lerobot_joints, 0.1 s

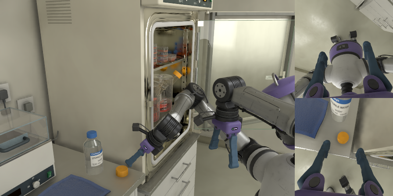R joints -39 142 57 106 -93 92 -79, 522 -299 96, 46 -47 -76, -71 -70 0, 74. L joints 150 2 -98 78 -30 98 -104, 304 -52 209, 0 0 -100, 0 -100 0, 100. Torso joints 43. Camera 711 555 607, -25 -92 -30, -96 27 -1
{"right_j1.pos": -38.6, "right_j2.pos": 141.7, "right_j3.pos": 57.4, "right_j4.pos": 106.0, "right_j5.pos": -92.5, "right_j6.pos": 92.0, "right_j7.pos": -79.3, "right_grip.pos": 74, "left_j1.pos": 150.1, "left_j2.pos": 1.7, "left_j3.pos": -98.2, "left_j4.pos": 77.6, "left_j5.pos": -30.1, "left_j6.pos": 98.1, "left_j7.pos": -104.1, "left_grip.pos": 100, "t1.pos": 42.8}

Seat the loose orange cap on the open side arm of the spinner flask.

{"right_j1.pos": -38.9, "right_j2.pos": 141.4, "right_j3.pos": 56.9, "right_j4.pos": 106.1, "right_j5.pos": -93.2, "right_j6.pos": 91.2, "right_j7.pos": -79.3, "right_grip.pos": 74, "left_j1.pos": 150.1, "left_j2.pos": 1.7, "left_j3.pos": -98.2, "left_j4.pos": 77.6, "left_j5.pos": -30.1, "left_j6.pos": 98.1, "left_j7.pos": -104.1, "left_grip.pos": 100, "t1.pos": 42.8}
